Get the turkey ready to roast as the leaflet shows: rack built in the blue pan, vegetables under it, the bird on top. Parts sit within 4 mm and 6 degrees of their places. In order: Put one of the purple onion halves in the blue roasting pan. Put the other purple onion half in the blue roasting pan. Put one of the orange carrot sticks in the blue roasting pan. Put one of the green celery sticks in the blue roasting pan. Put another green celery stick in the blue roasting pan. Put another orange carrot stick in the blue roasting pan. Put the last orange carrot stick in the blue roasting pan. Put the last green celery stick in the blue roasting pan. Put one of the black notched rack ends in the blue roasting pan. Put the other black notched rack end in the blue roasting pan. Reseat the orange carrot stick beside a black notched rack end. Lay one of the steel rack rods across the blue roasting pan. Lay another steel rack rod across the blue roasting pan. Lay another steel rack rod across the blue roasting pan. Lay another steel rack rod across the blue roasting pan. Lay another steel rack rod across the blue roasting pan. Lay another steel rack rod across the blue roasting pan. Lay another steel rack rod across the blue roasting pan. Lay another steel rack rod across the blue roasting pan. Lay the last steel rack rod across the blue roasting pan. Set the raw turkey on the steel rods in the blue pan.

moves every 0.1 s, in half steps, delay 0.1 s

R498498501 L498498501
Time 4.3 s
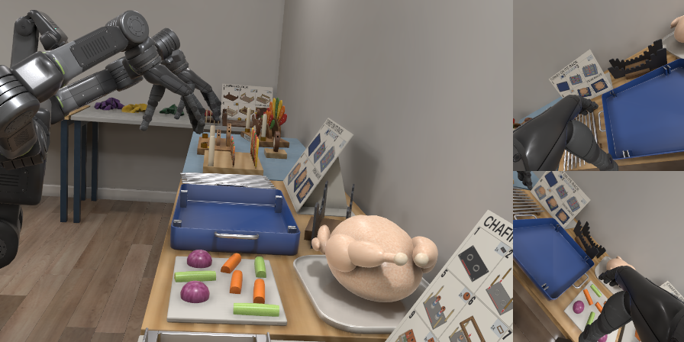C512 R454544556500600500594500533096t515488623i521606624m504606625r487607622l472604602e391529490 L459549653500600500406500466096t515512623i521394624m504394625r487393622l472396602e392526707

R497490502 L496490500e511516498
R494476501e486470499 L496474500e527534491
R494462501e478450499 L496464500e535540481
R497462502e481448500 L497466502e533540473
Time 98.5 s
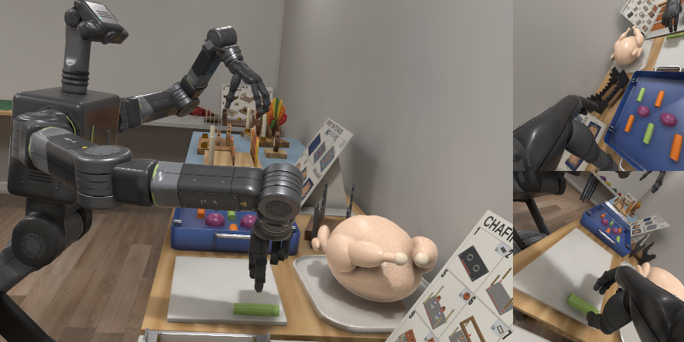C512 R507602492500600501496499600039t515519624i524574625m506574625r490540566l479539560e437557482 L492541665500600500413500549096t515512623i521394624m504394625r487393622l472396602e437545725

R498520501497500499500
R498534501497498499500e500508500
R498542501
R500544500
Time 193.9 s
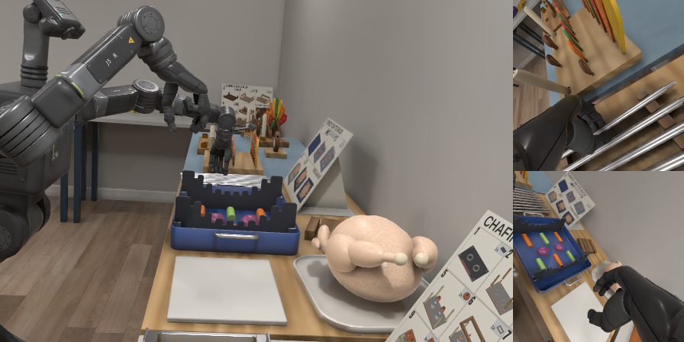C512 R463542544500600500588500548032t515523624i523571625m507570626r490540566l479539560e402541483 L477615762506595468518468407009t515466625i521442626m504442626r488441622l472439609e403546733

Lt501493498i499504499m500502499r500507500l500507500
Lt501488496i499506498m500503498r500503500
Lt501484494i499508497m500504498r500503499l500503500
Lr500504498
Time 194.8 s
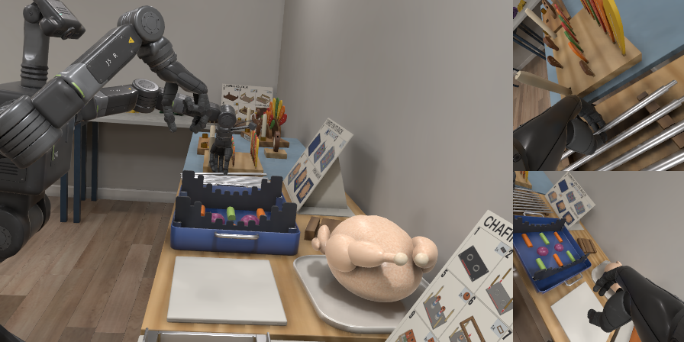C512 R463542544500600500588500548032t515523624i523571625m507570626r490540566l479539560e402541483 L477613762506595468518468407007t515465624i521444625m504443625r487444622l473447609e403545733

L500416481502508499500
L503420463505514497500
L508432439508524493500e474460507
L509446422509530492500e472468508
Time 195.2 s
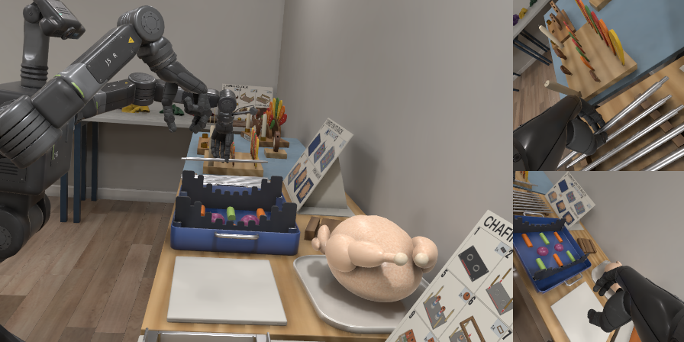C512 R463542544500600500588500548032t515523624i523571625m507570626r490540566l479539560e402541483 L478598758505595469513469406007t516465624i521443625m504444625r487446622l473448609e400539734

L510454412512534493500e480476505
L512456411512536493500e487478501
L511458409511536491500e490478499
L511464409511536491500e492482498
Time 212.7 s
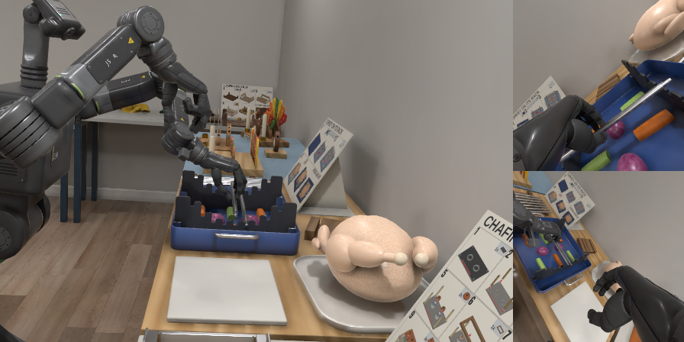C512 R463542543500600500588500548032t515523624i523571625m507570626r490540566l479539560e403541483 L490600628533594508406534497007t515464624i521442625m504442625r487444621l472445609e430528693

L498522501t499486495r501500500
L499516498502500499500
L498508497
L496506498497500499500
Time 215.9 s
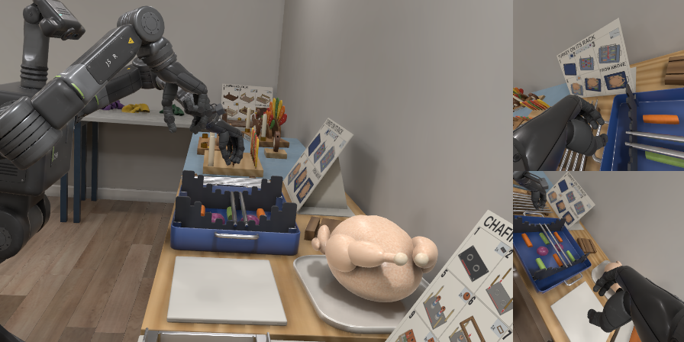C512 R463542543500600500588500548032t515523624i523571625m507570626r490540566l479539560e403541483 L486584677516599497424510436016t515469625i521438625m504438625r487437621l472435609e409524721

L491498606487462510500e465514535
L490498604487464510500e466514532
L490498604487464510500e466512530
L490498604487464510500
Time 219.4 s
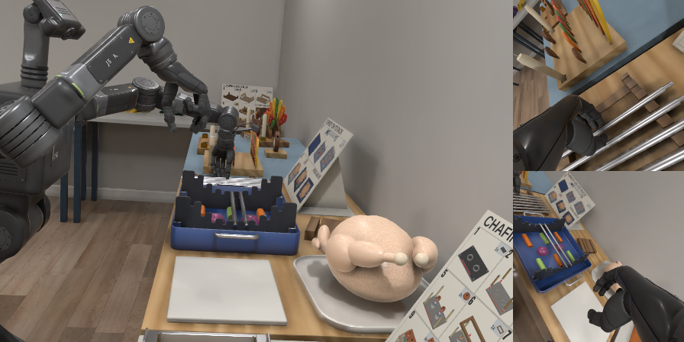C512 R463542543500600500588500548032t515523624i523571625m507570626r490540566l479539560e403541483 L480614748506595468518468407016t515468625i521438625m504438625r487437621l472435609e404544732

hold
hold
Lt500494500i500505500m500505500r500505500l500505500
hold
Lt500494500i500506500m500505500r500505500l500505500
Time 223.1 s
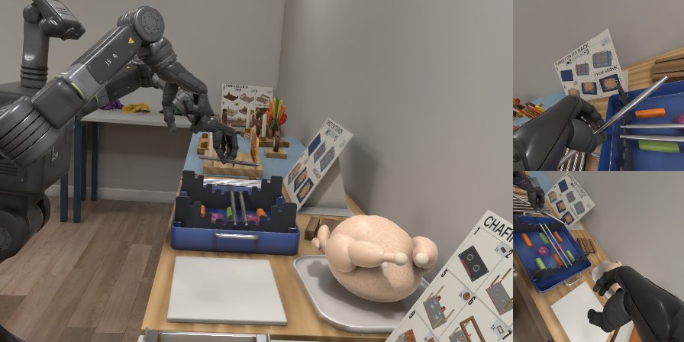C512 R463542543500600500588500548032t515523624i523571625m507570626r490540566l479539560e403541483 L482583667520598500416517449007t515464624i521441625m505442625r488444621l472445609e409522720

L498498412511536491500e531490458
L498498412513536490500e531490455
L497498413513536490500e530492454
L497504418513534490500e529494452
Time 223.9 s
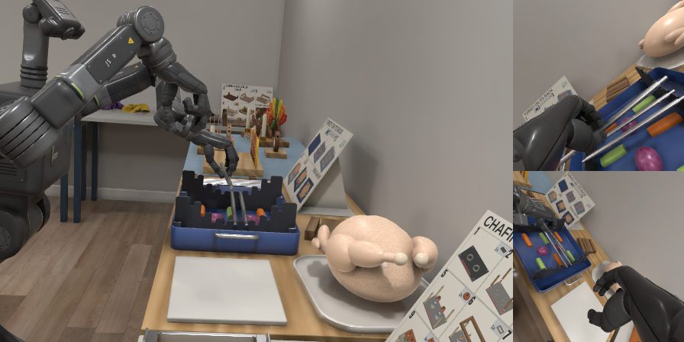C512 R463542543500600500588500548032t515523624i523571625m507570626r490540566l479539560e403541483 L483586632533594504406533496007t515464624i521441625m505442625r488444621l472445609e423520701

L498552478e526530470
L498528489e513514483
hold
L497500502
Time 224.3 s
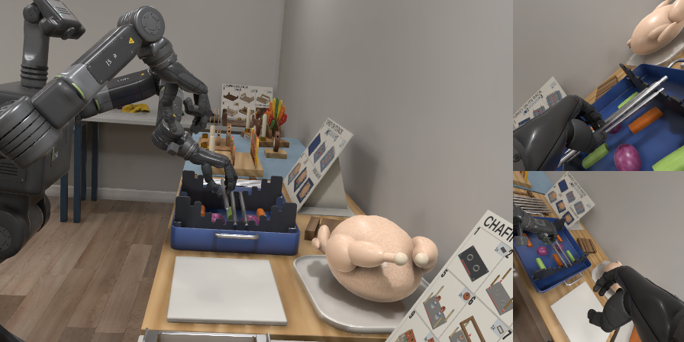C512 R463542543500600500588500548032t515523624i523571625m507570626r490540566l479539560e403541483 L483598626534594505406534498007t515464624i521441625m505442625r488444621l472445609e429527694

hold
hold
L498498501
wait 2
L498498504
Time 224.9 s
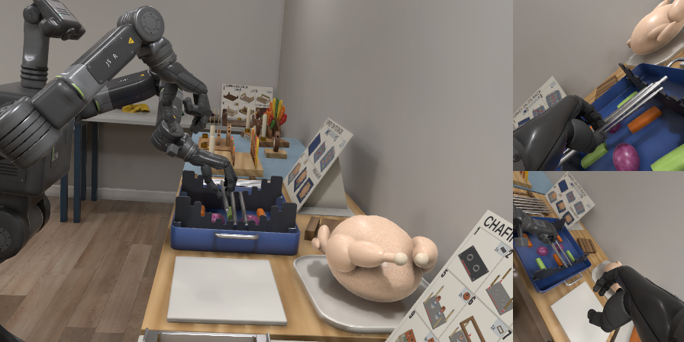C512 R463542543500600500588500548032t515523624i523571625m507570626r490540566l479539560e403541483 L483598626534594505406534498007t515464624i521441625m505442625r488444621l472445609e429527694

hold
hold
hold
L498502504500504500500
L497506507497506499500
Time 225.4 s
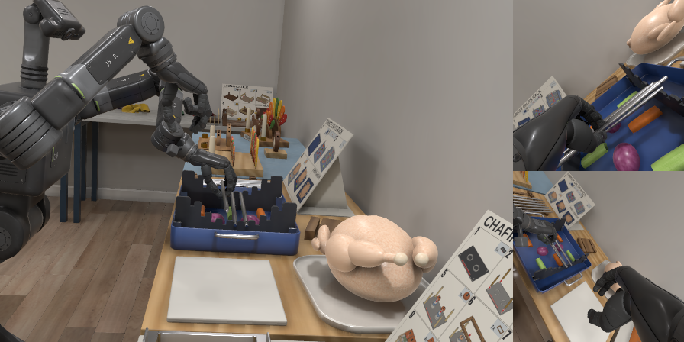C512 R463542543500600500588500548032t515523624i523571625m507570626r490540566l479539560e403541483 L483598626534594505406534498007t515464624i521441625m505442625r488444621l472445609e429527694

L497514507495504499500
L498520504492502498500
L497524502
L498522504497500499500
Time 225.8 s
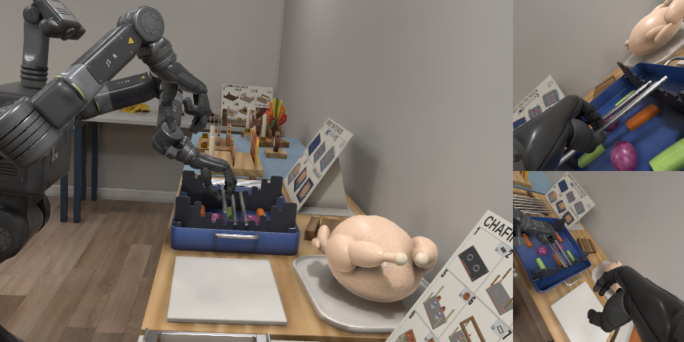C512 R463542543500600500588500548032t515523624i523571625m507570626r490540566l479539560e403541483 L483601627535594501406535500007t515464624i521441625m505442625r488444621l472445609e429530697

L499516505
L498510508
L499506505503500501500e501496495
L497506502505500501500
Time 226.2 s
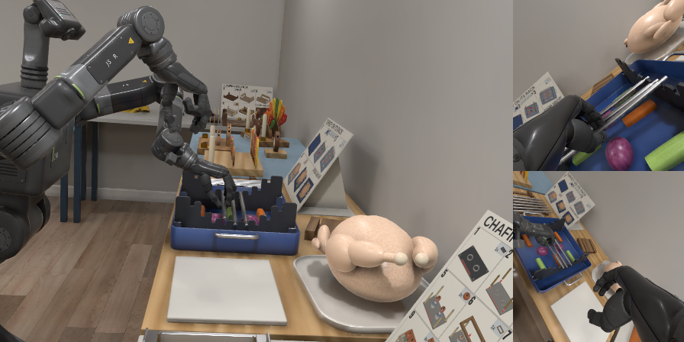C512 R463542543500600500588500548032t515523624i523571625m507570626r490540566l479539560e403541483 L483605627535594499406535500007t515464624i521441625m505442625r488444621l472445609e429533698

L499506498507500500500
L498506497507500500500t499490496i500506498m500502499
Lt499496499i500502500m500501500r500501500
Lt500501500i500499500m500499500r500499500l500499500
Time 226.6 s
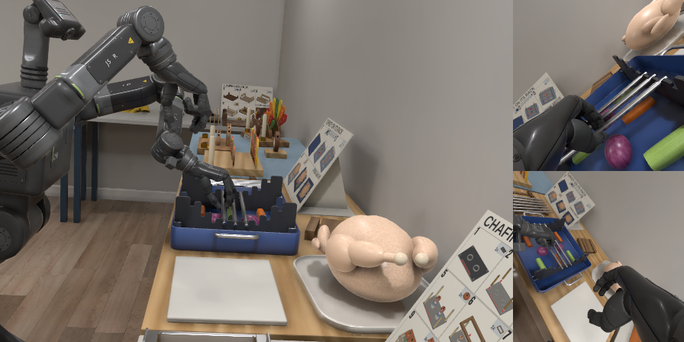C512 R463542543500600500588500548032t515523624i523571625m507570626r490540566l479539560e403541483 L483607627534594504406534501007t515464624i521441625m505442625r488444621l472445609e430533695

Lt500501500i500499500m500498500r500498500l500498500
Lt500502500i500498500m500498500r500497500l500497500
Lt500502500i500498500m500497500r500497500l500497500
Li500498500m500499500
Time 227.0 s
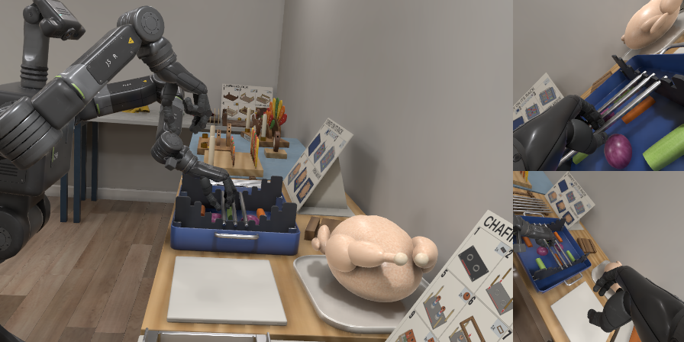C512 R463542543500600500588500548032t515523624i523571625m507570626r490540566l479539560e403541483 L483607627534594504406534501011t515466624i521439626m504440625r488442621l472443609e431532695

Lt500502500m500499500r500497500l500497500
Li500500499l500494500
L498490501i500501500r500498500
L498480501
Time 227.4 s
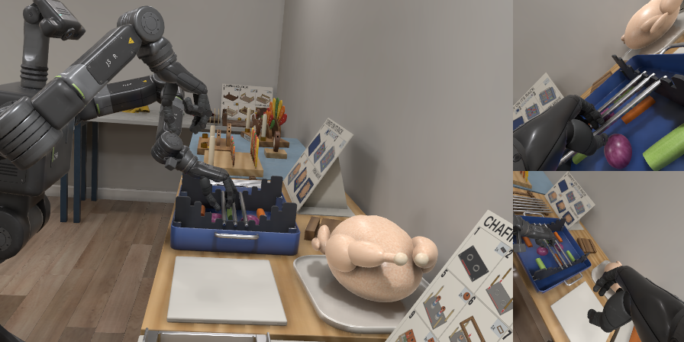C512 R463542543500600500588500548032t515523624i523571625m507570626r490540566l479539560e403541483 L483607627534594504406534501015t515468625i521438625m504438625r488438622l472439609e431533695

L498460501
L498442504e484462508
L498428513498496501500i500499500e477452512
L498422524497490502500
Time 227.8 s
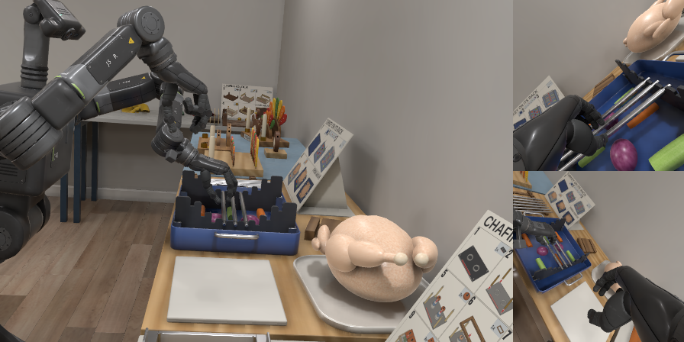C512 R463542543500600500588500548032t515523624i523571625m507570626r490540566l479539560e403541483 L483600627534594504406534501015t515468624i521439626m504438625r488438622l472436609e429528696

L499430545493480504500
L499446564490474506500
L499464580487468510500e465484547
L499478587487466510500e467492546
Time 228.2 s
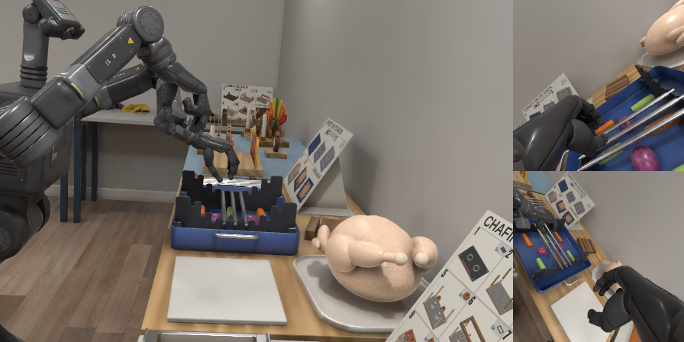C512 R462542543500600500588500548032t515523624i523571625m507570626r490540566l479539560e403541483 L482587635531595504406531488016t515468624i521438626m504438625r488438622l472436609e422521702

L499488592487464510500e468500547
L499494592487466510500e468506547
L499498594487464510500e466508548
L499498594487464510500e467512546
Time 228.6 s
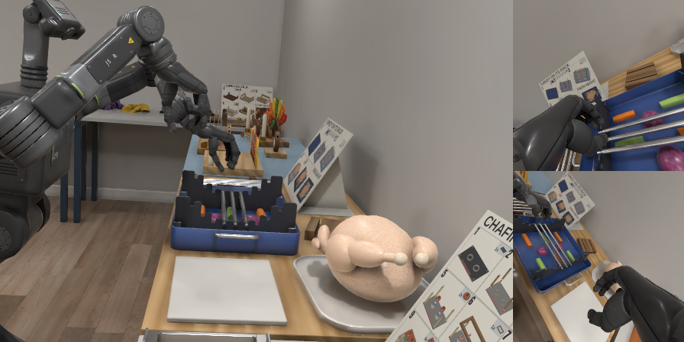C512 R463542543500600500588500548032t515523624i523571625m507570626r490540566l479539560e403541483 L482584653523597501410522463016t515468624i521438626m504438625r488438622l472436609e415521713

L499498594489464509500e468512543
L499496594489466509500e467514541
L498496593489466509500e468512536
L498498593487464510500e469512533
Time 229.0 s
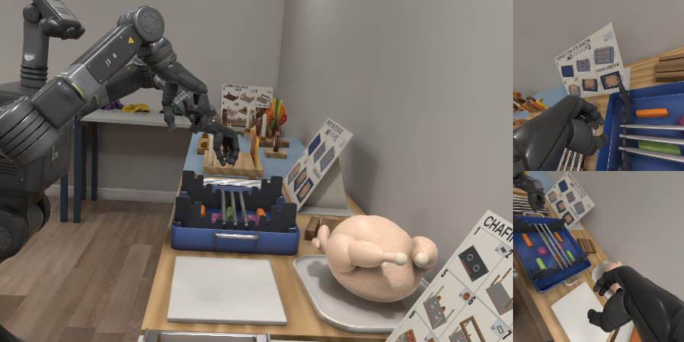C512 R463542543500600500588500548032t515523624i523571625m507570626r490540566l479539560e403541483 L482584672517599498421512440016t515468624i521438626m504438625r488438622l472436609e408523722

L498498593486464508500e469512530
L498498593487466510500e473516528
L498498593487466510500e475514524
L498498593489464509500e479512520
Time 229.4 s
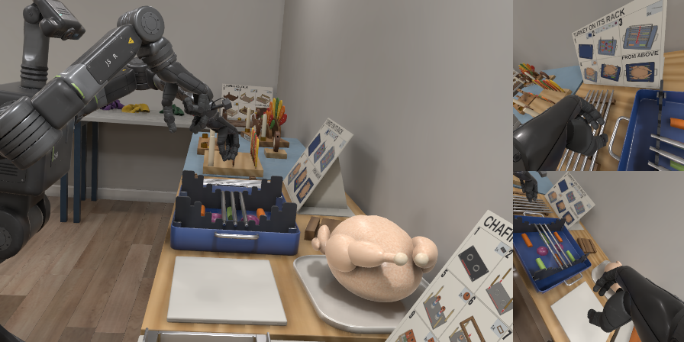C512 R463542543500600500588500548032t515523624i523571625m507570626r490540566l479539560e403541483 L482584691511599491438500421016t515468624i521438626m504438625r488438622l472436609e402526728

L498500593489464509500e482508516
L499498594487464510500
L499498592487466510500
L498504590489466509500
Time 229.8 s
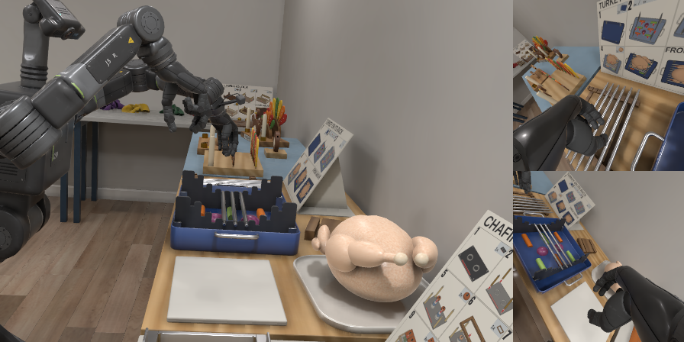C512 R463542543500600500588500548032t515523624i523571625m507570626r490540566l479539560e403541483 L482584710507599485461489409016t515468624i521438626m504438625r488438622l472436609e398529732

L497514584488466507500
L497530576488466507500
L498548567487466510500e512518497
L497562558487464510500e519518493
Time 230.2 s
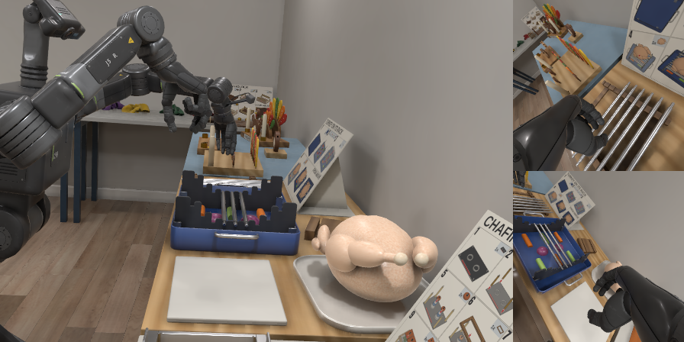C512 R463542543500600500588500548032t515523624i523571625m507570626r490540566l479539560e403541483 L481587728506597477485478404016t515468624i521438626m504438625r488438622l472436609e397533734

L499564552489466509500
L498562548491470508500
L497548534494478506500
L497530523495484503500
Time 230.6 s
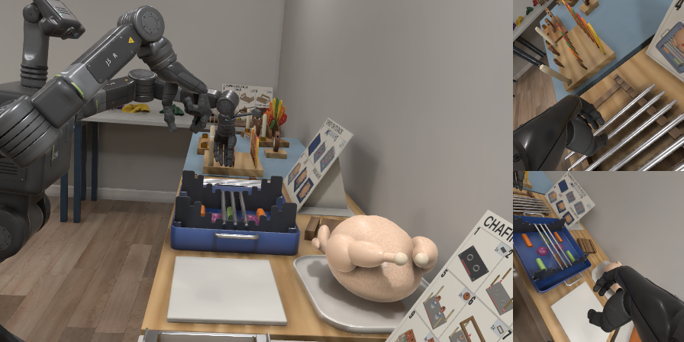C512 R463542543500600500588500548032t515523624i523571625m507570626r490540566l479539560e402541483 L481601739505595470510469405016t515468624i521438626m504438625r488438622l472436609e402537732

L497512511
hold
L497496499
hold
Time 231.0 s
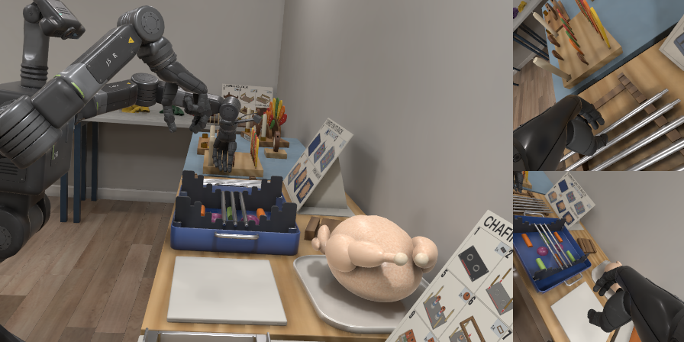C512 R462542543500600500588500548032t515523624i523571625m507570626r490540566l479539560e402541483 L481605742506594468517467407016t515468624i521438626m504438625r488438622l472436609e404540732

hold
L497504499
L499514498
L498524497
L498532497
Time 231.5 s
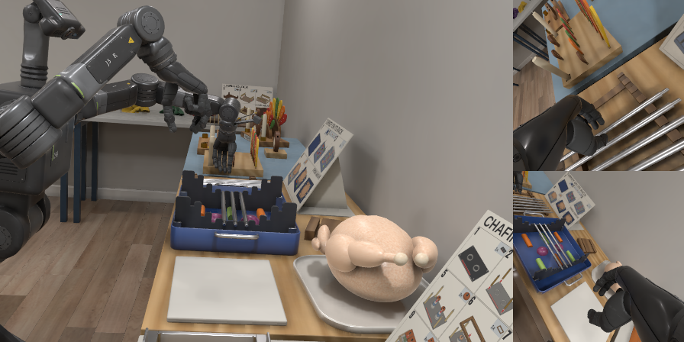C512 R463542543500600500588500548032t515523624i523571625m507570626r490540566l479539560e402541483 L481606742506595468517467407016t515468624i521438626m504438625r488438622l472436609e404540732

L498532497
L497530499
L497520499
L497512499
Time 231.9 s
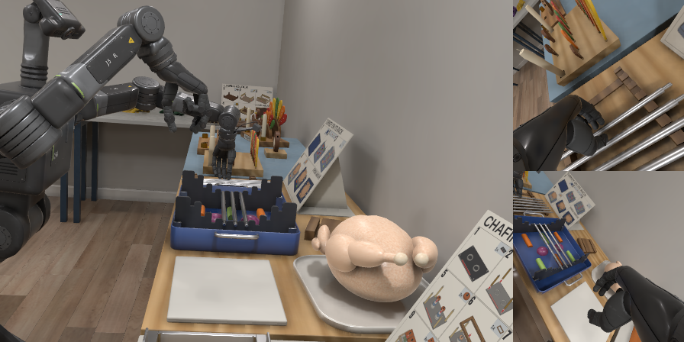C512 R463542543500600500588500548032t515523624i523571625m507570626r490540566l479539560e402541483 L481613741506595468517467407016t515468624i521438626m504438625r488438622l472436609e405543732

L497506499
hold
hold
Lt500497500i500503500m500503500r500503500l500503500
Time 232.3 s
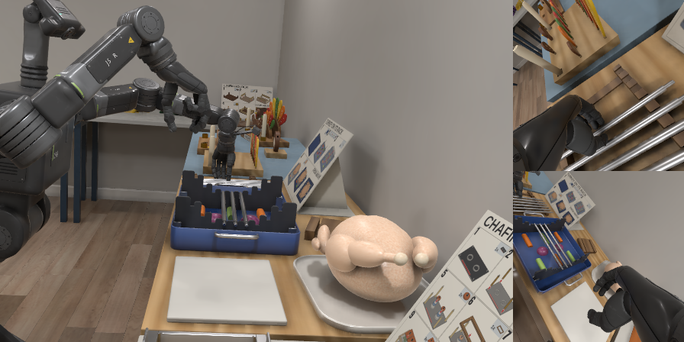C512 R463542543500600500588500548032t515523624i523571625m507570626r490540566l479539560e402541483 L481616741506595468517467407015t515468624i521438626m504438625r488438622l472436609e405544732

Lt500495500i500505500m500505500r500505500l500505500
Lt500495500i500506500r500505500l501505500
Lt500499500i500506500m500505500r500505500l501506500
Lt500497499i500502499m500501499l500506500
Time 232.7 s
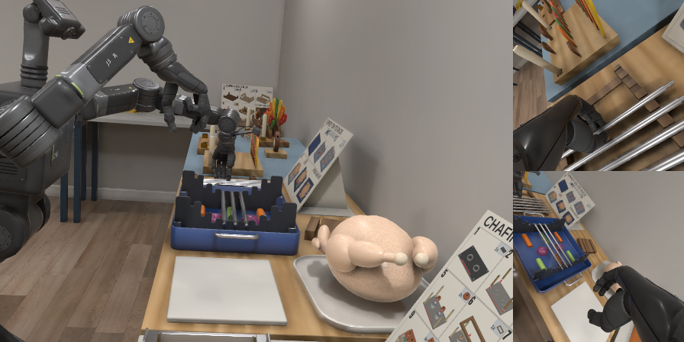C512 R463542543500600500588500548032t515523624i523571625m507570626r490540566l479539560e402541483 L481616741506595468517467407009t515466625i521442626m504442626r488442622l472440609e405544732

Lt501491497i500504498m500502499r500501499
Lt501485495i499505497m500502498r500502499l500502500
L499496498t501483494i499507497m500503498
Lt501485495m500504498
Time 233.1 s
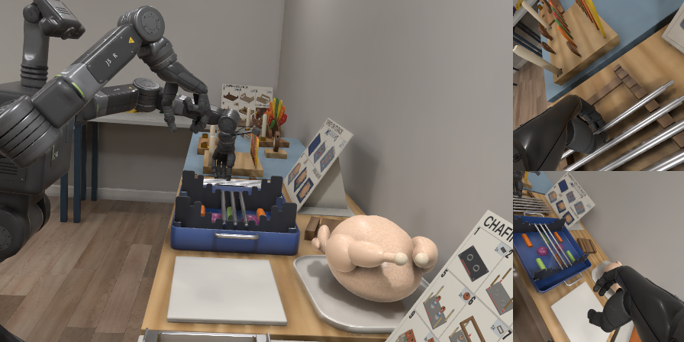C512 R463542543500600500588500548032t515523624i523571625m507570626r490540566l479539560e402541483 L481616741506595468517467407008t515465624i521442625m504442625r487442622l472445609e405544732

L499490498
L499482498
Re501500502 L497460499e501480497
L497440499
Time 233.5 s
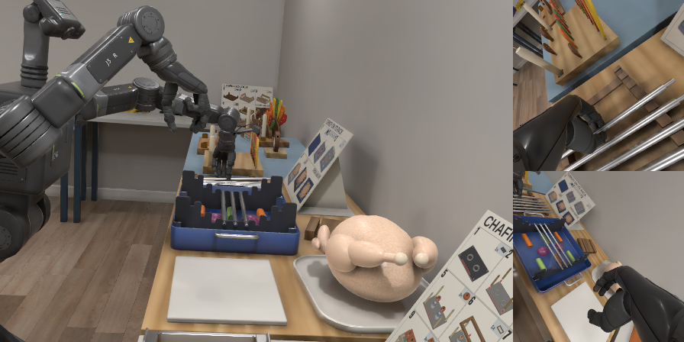C512 R463542544500600500588500548032t515523624i523571625m507570626r490540566l479539560e402541483 L481613741506595468516467407007t515464624i520442625m504442625r487442622l472445609e404544732

L498422489503504501500
L498418478504510500500
L496426458509518495500
L495440442509526492500
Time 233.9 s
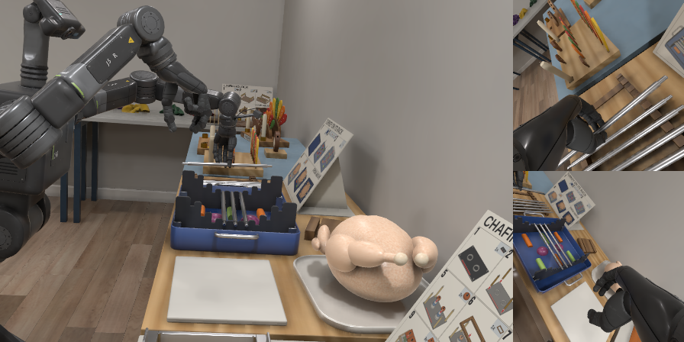C512 R463542543500600500588500548032t515523624i523571625m507570626r490540566l479539560e402541483 L481599738505595470512469406007t516464624i520442625m504442625r487443622l472445609e403538732

L495452430511532491500e480474505
L495458426513534490500e484470500
L493458423513536490500e487478501
L493458423513536490500e490480499
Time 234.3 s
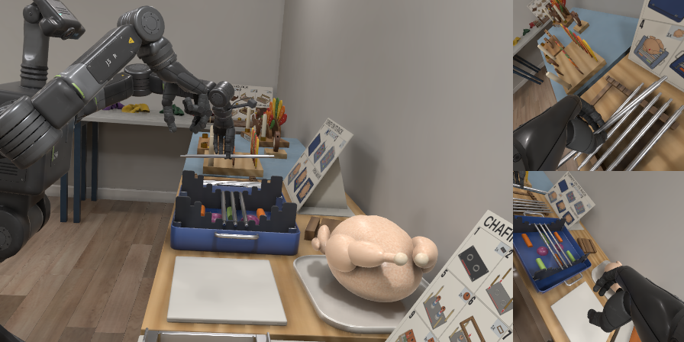C512 R463542543500600500588500548032t515523624i523571625m507570626r490540566l479539560e403541483 L481589724506597477488478403007t516464624i520442625m504442625r487443622l472445609e399532733

L494466424513536490500
L494474420514536492500
L494484420514534492500
L493490415513536490500
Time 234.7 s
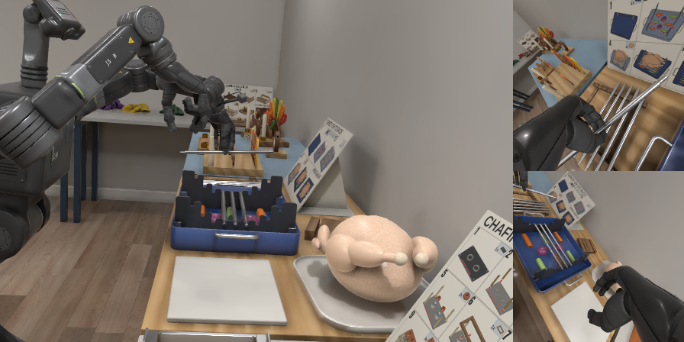C512 R463542543500600500588500548032t515523624i523571625m507570626r490540566l479539560e403541483 L480583709507599485463489408007t516464624i520442625m504442625r487443622l472445609e398529732

L493496415511536491500t500487496r501503499e511484487
L494498417511536491500e516482481
L494498417513534490500e518482480
L493498415513534490500
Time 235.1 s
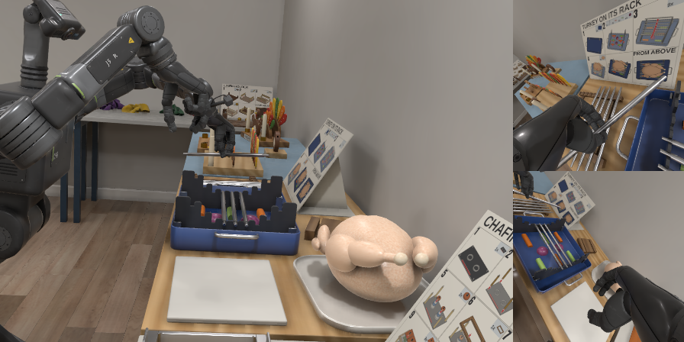C512 R463542543500600500588500548032t515523624i523571625m507570626r490540566l479539560e403541483 L479583691511599492440500420007t516464624i520442625m504442625r488444622l472445609e400525729

L493498415513536490500
L493498415513536490500
L493498418513536490500
L493498418511536491500e527486467
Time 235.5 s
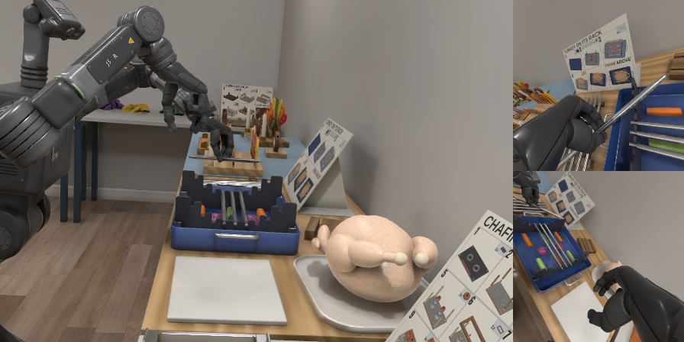C512 R463542543500600500588500548032t515523624i523571625m507570626r490540566l479539560e403541483 L478583674517599498423512438007t516464624i520442625m504442625r488444621l472445609e405523724

L491498416511536491500e527480463
L491498419513534490500
L493498418513534490500t499486496
L493498418513536490500
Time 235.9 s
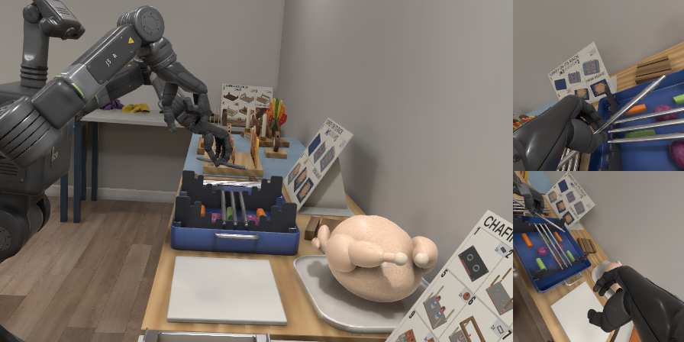C512 R463542543500600500588500548032t515523624i523571625m507570626r490540566l479539560e403541483 L477583657523597502411522461007t516464624i520442625m504442625r488444621l472445609e411520717

L493498418513536490500e527486456
L492500421513534490500
L493508423511532491500
L492522428509528492500
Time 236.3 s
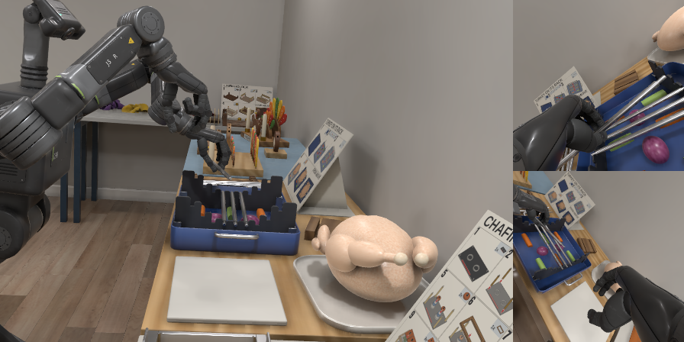C512 R463542543500600500588500548032t515523624i523571625m507570626r490540566l479539560e403541483 L476583640531595505406531486007t515464625i520442625m504442625r488444621l472445609e417518707

L493544439506520494500e537516452
L495560454503510498500
L496556470500504500500
L497540483
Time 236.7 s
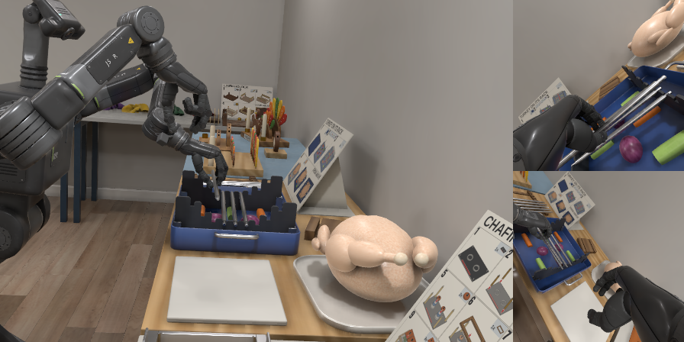C512 R463542543500600500588500548032t515523624i523571625m507570626r490540566l479539560e403541483 L476593627534594505406534499007t515464625i520442625m504442625r488444621l472445609e425521697

L497518495
hold
L498498501
Lt498486495m500503499
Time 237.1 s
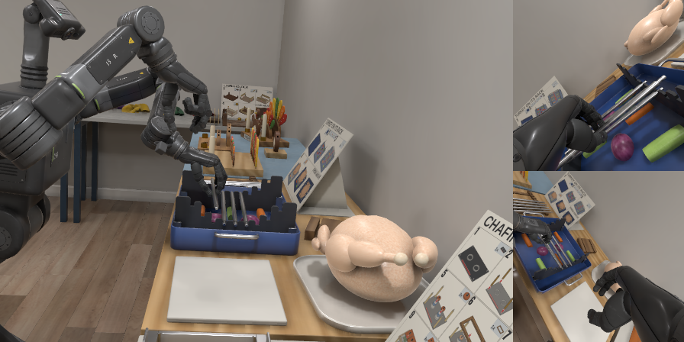C512 R463542543500600500588500548032t515523624i523571625m507570626r490540566l479539560e403541483 L476597626534594504406534499007t515464625i520442625m504442625r488444621l472445609e428525695

L498498501
L498500504499502498500
L496504505497506499500
L497510507495506499500
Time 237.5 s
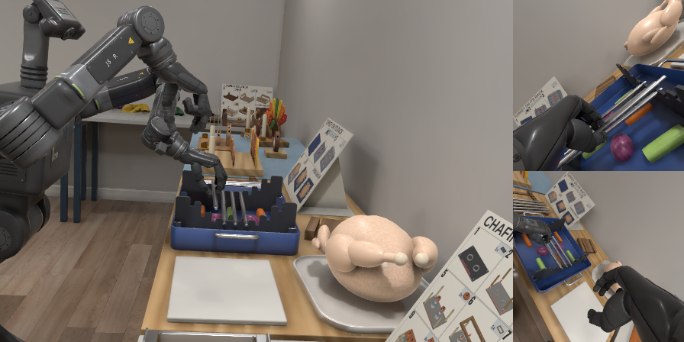C512 R463542543500600500588500548032t515523624i523571625m507571626r490540566l479539560e403541483 L476597626535594504406535500007t515464625i520442625m504442625r488444621l472445609e428525695

L497516507492504498500
L498522504493502500500e503516505
L498524501
L499520503
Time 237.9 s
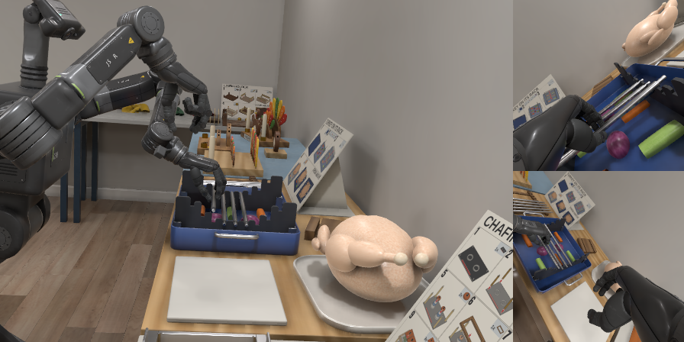C512 R463542543500600500588500548032t515523624i523571625m507570626r490540566l479539560e403541483 L476602626535594499406535501007t515464625i520442625m504442625r488444621l472445609e428529698

L497514507
L498506508
L498506504504500500500
L498506501507500500500
